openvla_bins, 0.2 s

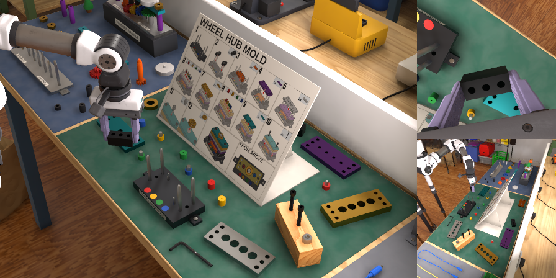R -204 -8 1388, 0 77 64, -99 -9 10, 58. Base. Camera 1861, 0 -77 -64

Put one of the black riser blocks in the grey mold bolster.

140 127 118 128 106 110 111 128 128 128
